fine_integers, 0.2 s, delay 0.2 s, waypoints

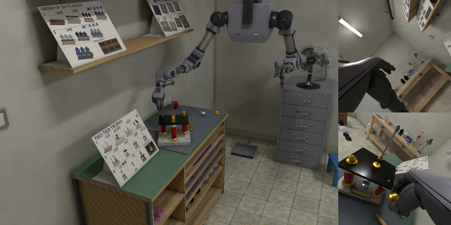R 538 -446 200, 0 -1 -100, 97 23 0, 19, tips 14 30 124, 22 65 125, 5 63 126, -12 43 56, -28 41 50. L 420 285 427, 76 4 -65, -65 20 -73, 96, tips 15 12 123, 26 -105 124, 5 -106 125, -16 -106 122, -40 -102 103. Base. Camera 2245 536 975, -81 -44 -38, -46 89 -4
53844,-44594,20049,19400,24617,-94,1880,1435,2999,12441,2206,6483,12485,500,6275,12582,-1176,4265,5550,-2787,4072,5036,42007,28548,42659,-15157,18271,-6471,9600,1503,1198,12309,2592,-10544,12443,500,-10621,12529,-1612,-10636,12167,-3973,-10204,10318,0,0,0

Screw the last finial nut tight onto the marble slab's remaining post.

56569,-42706,20650,17292,26135,-85,412,1642,5034,11822,2108,5401,12182,500,5275,12182,-1160,4227,5570,-2767,4082,5026,42034,28532,42674,-15156,18278,-6481,9600,1500,1195,12309,2592,-10541,12444,500,-10617,12530,-1612,-10636,12167,-3972,-10202,10319,17,9,1
